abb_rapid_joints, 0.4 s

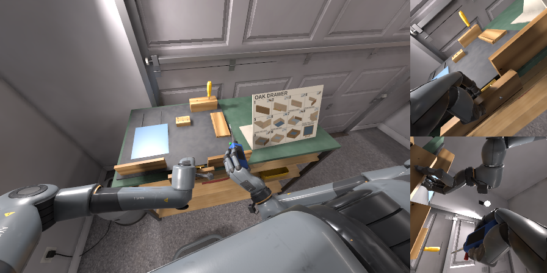R joints -1 89 -71 133 -99 -80 75, 354 -228 206, 94 -35 -2, 31 82 47, 36, tips 18 20 123, 26 71 125, 6 75 125, -14 68 121. L joints 57 33 -96 116 15 -77 100, 428 -66 30, -1 -1 -100, -98 20 1, 11, tips 17 -33 123, 25 -61 124, 6 -61 124, -14 -60 121. Torso joints 722. Base. Camera 125 -26 635, 62 -22 -75, -33 -94 0
T_ROB_R: MoveAbsJ [-1.5,89.1,-71.3,132.8,-99.0,-80.1,74.8], vmax, fine, tool0;
T_ROB_R: g_MoveTo 36.4;
T_ROB_R: Set_thumb [17.6,19.9,123.3];
T_ROB_R: Set_index [25.7,70.7,124.6];
T_ROB_R: Set_middle [5.6,74.8,124.6];
T_ROB_R: Set_ring [-14.4,67.7,121.4];
T_ROB_L: MoveAbsJ [57.3,32.9,-95.5,115.6,14.5,-76.8,99.7], vmax, fine, tool0;
T_ROB_L: g_MoveTo 11.3;
T_ROB_L: Set_thumb [16.9,-33.4,123.1];
T_ROB_L: Set_index [24.8,-61.5,124.1];
T_ROB_L: Set_middle [5.6,-60.9,124.4];
T_ROB_L: Set_ring [-13.7,-60.1,120.8];
Set_torso [722.5];
Set_base [0.0,0.0,0.0];

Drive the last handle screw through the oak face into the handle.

T_ROB_R: MoveAbsJ [-8.9,76.0,-78.2,119.3,-120.6,-88.3,70.4], vmax, fine, tool0;
T_ROB_R: g_MoveTo 21.7;
T_ROB_R: Set_thumb [23.8,64.0,105.3];
T_ROB_R: Set_index [23.7,40.9,112.6];
T_ROB_R: Set_middle [4.6,56.6,117.5];
T_ROB_R: Set_ring [-16.4,66.9,120.7];
T_ROB_L: MoveAbsJ [57.3,32.9,-95.5,115.6,14.6,-76.9,99.7], vmax, fine, tool0;
T_ROB_L: g_MoveTo 0.0;
T_ROB_L: Set_thumb [23.1,-75.3,99.2];
T_ROB_L: Set_index [22.8,-37.5,113.1];
T_ROB_L: Set_middle [5.6,-47.6,118.2];
T_ROB_L: Set_ring [-14.7,-54.8,119.0];
Set_base [0.1,0.0,0.0];
